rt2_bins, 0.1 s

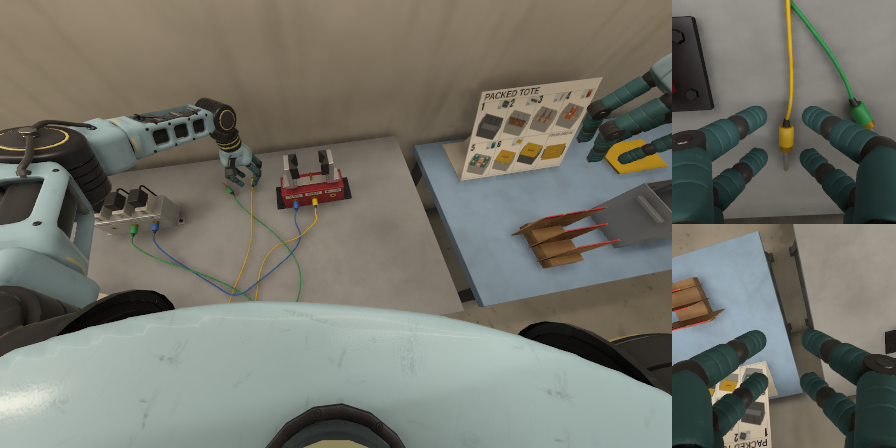R 381 -361 1269, 0 0 -100, 0 100 0, 24, tips 19 -20 131, 19 20 131, -19 20 131, -19 -20 131. L 540 318 915, -6 -1 -100, -18 98 0, 24, tips 19 21 131, 19 -20 131, -19 -21 131, -19 20 131. Base. Camera 116 3 1507, 43 3 -90, 7 -100 0

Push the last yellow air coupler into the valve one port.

0 128 128 128 128 128 128 199 128 128 128 128 128 128 128 128 128 128 128 128 128 128 128 128 128 128 200 128 128 128 128 128 128 128 128 128 128 128 128 128 128 128
